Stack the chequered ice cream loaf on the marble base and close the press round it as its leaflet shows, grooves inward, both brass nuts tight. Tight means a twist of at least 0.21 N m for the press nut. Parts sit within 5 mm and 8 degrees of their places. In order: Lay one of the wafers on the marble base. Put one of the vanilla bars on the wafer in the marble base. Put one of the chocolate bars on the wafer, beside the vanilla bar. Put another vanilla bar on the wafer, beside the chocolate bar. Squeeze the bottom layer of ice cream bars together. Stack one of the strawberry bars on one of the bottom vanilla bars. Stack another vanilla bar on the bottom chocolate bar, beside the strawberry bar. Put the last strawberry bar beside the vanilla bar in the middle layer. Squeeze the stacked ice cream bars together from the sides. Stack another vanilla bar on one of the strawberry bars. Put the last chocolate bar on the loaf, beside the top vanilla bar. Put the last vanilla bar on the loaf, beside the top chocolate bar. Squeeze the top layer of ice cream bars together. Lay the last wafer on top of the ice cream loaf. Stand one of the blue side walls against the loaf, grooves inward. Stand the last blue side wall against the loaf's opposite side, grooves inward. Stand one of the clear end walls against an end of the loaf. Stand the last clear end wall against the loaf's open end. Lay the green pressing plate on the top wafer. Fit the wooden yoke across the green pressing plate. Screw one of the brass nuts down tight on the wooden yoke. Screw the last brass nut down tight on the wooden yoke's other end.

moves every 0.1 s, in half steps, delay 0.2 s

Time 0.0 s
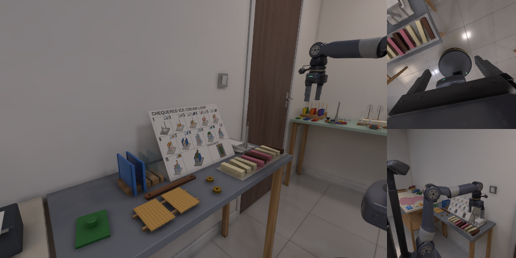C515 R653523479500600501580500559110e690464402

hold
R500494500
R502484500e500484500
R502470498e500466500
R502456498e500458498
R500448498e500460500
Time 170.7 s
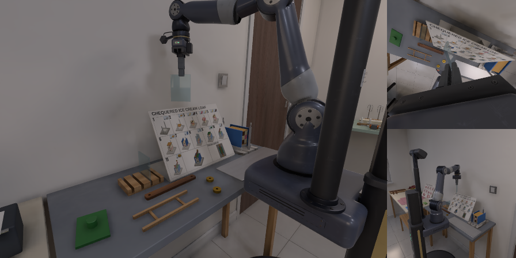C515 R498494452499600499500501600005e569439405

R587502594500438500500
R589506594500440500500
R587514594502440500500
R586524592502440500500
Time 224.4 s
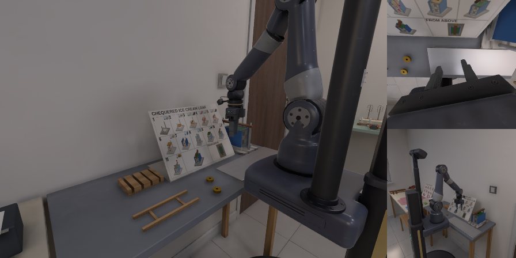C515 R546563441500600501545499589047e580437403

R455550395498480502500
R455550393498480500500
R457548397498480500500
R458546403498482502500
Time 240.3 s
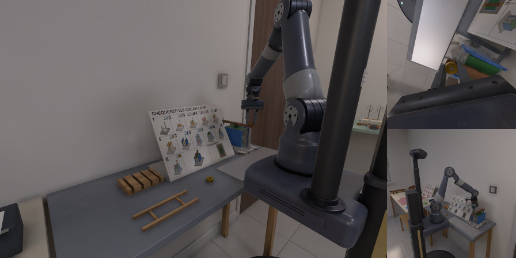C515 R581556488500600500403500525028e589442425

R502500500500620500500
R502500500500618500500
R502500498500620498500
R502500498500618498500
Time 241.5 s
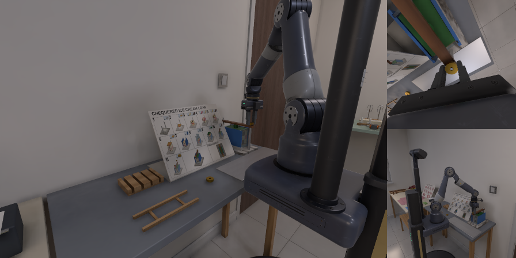C515 R581556489500600500598500520028e589442425

R500500498500620500500
R500500498498618498500
R500500498498620498500
R500500498500620500500
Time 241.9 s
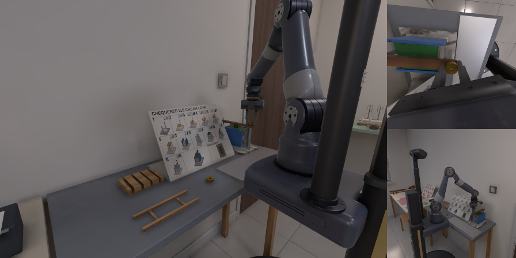C515 R581556489500600500577500436028e589442425

R500500498500620500500
R500500498500618500500
R500500498500618498500
R500500498500620498500
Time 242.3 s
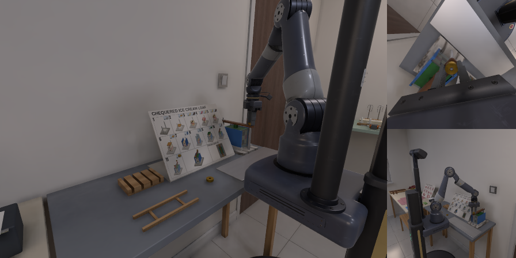C515 R581556488500600500498500400028e589442425

R500500498500618500500
R500500500500620500500
R500500500500610498510
R500500500500568498507
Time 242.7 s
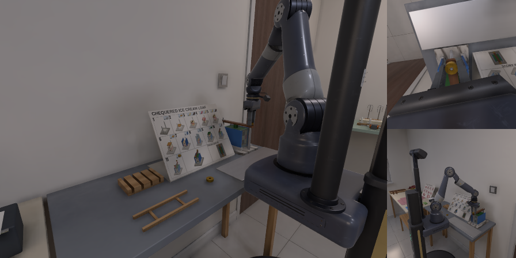C515 R581556488500600500420500439028e589442425

R500500500500524500500
hold
R502500498500492500500
R502498498500450500500
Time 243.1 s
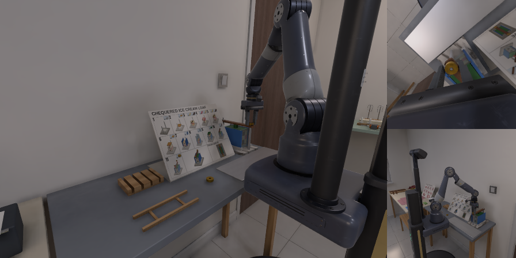C515 R581556488500600500406500466035e589442425

R500498500500406500500
R500498500500384502500
R500498500500380502500
R500498500502382502500
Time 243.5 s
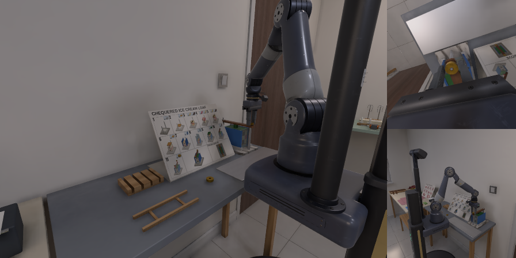C515 R581556488500600500441500419035e589442425

R500498498502382500500
R502500498500382500500
R500500498500380500500
R500500500500382502500
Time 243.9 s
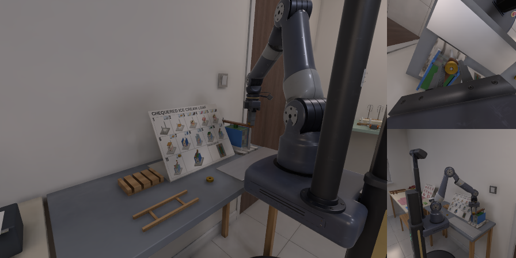C515 R581556488500600500526500403035e589442425

R500498500500382502500
R502500500500380500500
R502500498500382500500
R500500498500382500500
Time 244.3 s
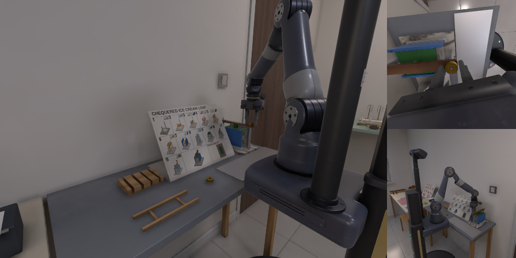C515 R581556489500600500592500460035e589442425

R500498498500380500500
R500498500500382500500
R500500500500382500500
R500500500500382500500
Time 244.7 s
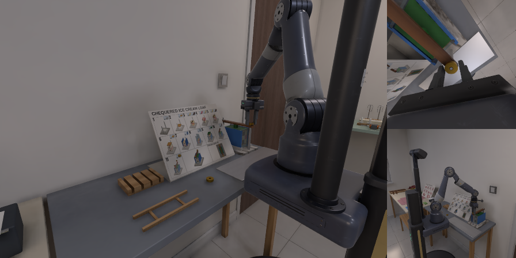C515 R581556488500600500583500556035e589442425

R500500498500380500500
R500498498500380502500
R500498498500382502500
R502500500500384500500
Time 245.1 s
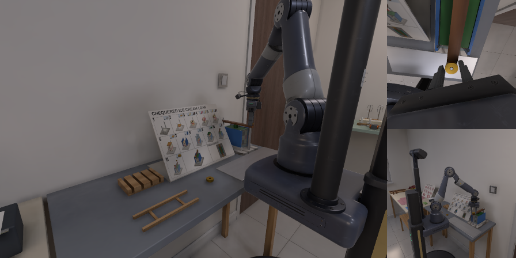C515 R581556488500600500518500598035e589442425

R502500500500382500500
R500500500500382500500
R500498500500382500500
R500498498500382502500
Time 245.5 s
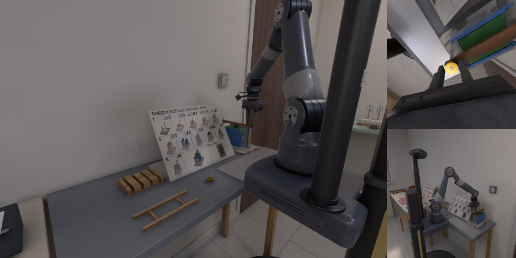C515 R581556488500600500427500568035e589442425

R500500498500390502488
R500500500500432500500
R500500500500476500500
hold
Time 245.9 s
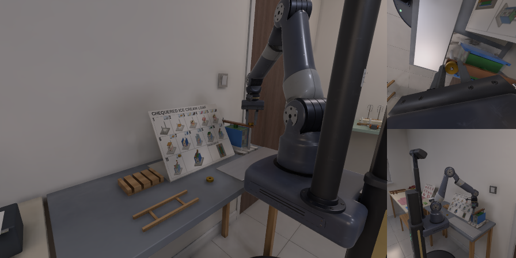C515 R581556488500600500401500513029e589442425

hold
R502500500500500500493
R502500500500500500504
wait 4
R500500500500550500500
R502500500500600500500
R502500500500616498500
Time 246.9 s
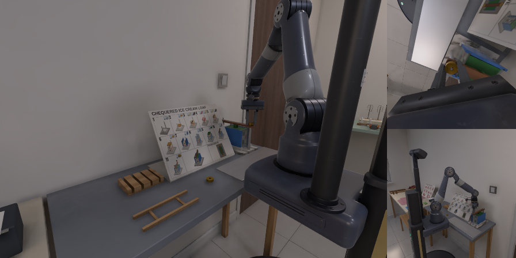C515 R581556488500600500401500516029e589442425

R502500498500616498500
R502500498500620498500
R502500498500620498500
R502500498500618498500
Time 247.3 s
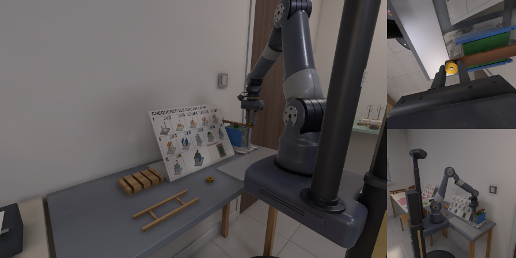C515 R581556488499600500449500586029e589442425

R502500498500616498500
R502500498500618498500
R502500498500618500500
R502500498500618500500
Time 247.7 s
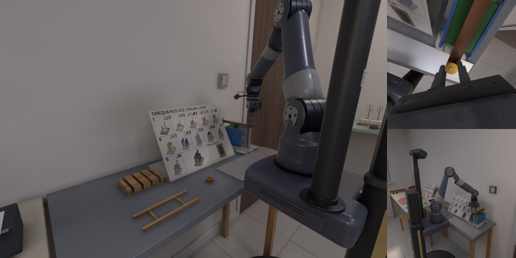C515 R581556489500600500535500594029e589442425

R502500498500618500500
R502500498498618500500
R502500498498618498500
R502500498500620498500
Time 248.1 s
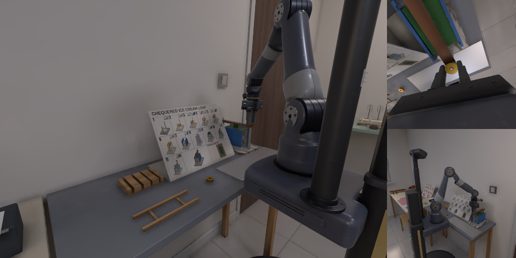C515 R581556489500600500595500531029e589442425

R500500498500618498500
R500500498500618500500
R500500498500620500500
R500500498500620500500
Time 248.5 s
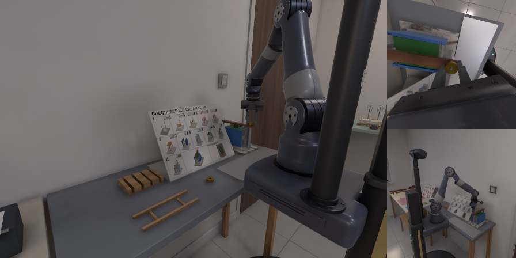C515 R581556489500600500577500436029e589442425

R500500498500618498500
R500500498498618498500
R500500498498620500500
R500500498500620500500
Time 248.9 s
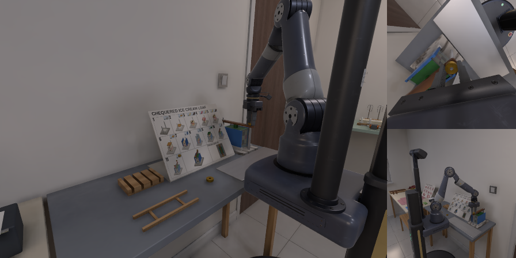C515 R581556488500600500498500400029e589442425

R500500498500620500500
R500500498500618500500
R500500498500610500510
R500500498500568500507
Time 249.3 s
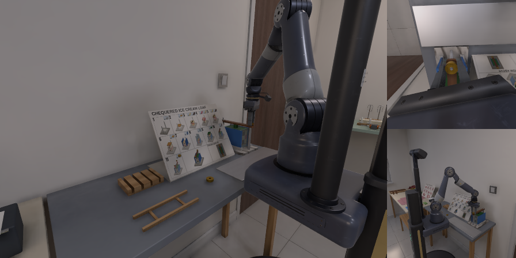C515 R581556488500600500428500431029e589442425

R502498500500524500500
hold
R500500500500492500500
R500500500500450500500
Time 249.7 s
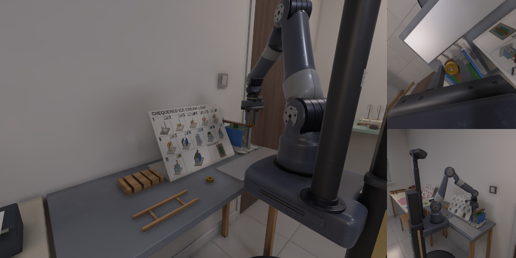C515 R581556488500600500406499466036e589442425

R500498500500406500500
R500498500500386500500
R500498498500380500500
R500498498500380502500
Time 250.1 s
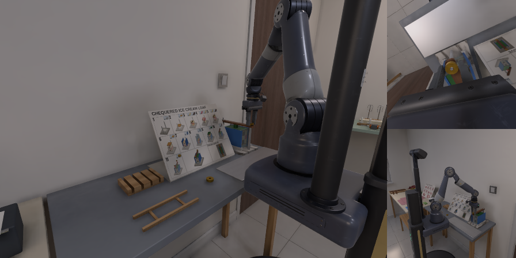C515 R581556488500600500432500427036e589442425

R500498500500382502500
R502498500500384502500
R500500500500380500500
R500500500500382500500
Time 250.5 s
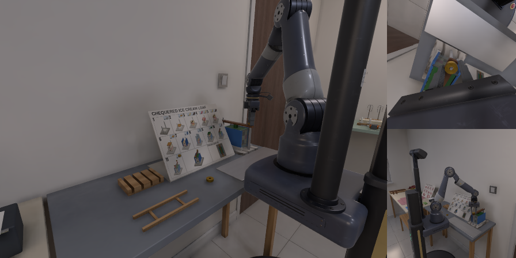C515 R581556488500600500526500403036e589442425

R500500498500382502500
R502498498500382502500
R502498498500382502500
R500500500500380500500
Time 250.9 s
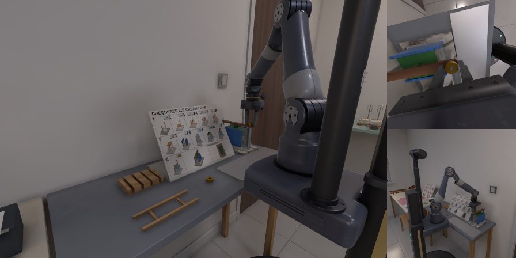C515 R581556488500600500586500450036e589442425

R500500500500380500500
R500500500500382500500
R500498498500380502500
R500500498500380502500
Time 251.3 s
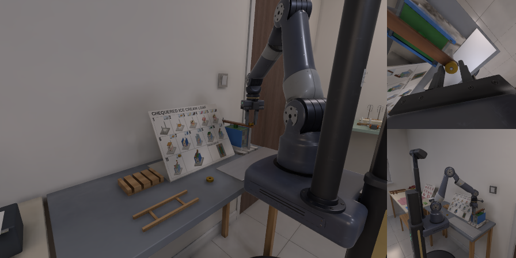C515 R581556488500600500593500536036e589442425

R502500500500382500500
R502500500500384500500
R500498498500390500488
R500498498500430500500
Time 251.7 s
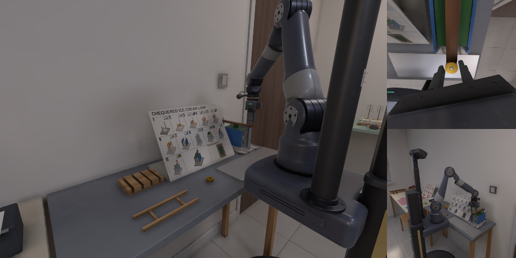C515 R581556489500600500530500595036e589442425

R500500500500476500500
hold
hold
R500500498500500502493
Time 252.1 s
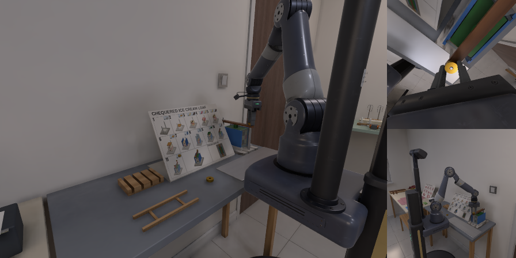C515 R581556488500600500488500599029e589442425

R500500498500500502504
R500500498500500500500
hold
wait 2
R500500498500546500500
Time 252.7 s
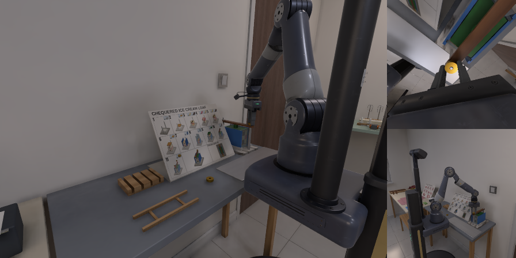C515 R581556488500600500488500599029e589442425

R500500498500592500500
R500500498500608500500
R500500500500610500500
R500500500500610498500
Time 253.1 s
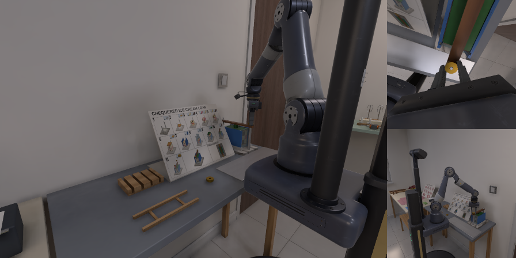C515 R581556488500600500550500587029e589442425

R500500500500610498500
R500500500500610500500
R500500500500610500500
R500500500500610500500
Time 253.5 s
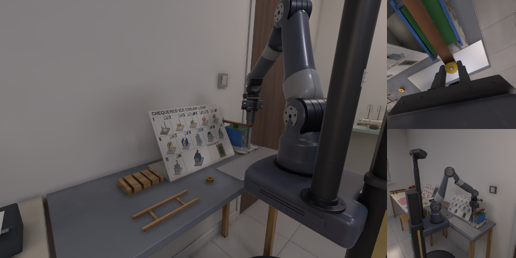C515 R581556488500600500595500531029e589442425

R502500500500610498500
R502500500500610498500
R502500500500608498500
R502500500500608498500
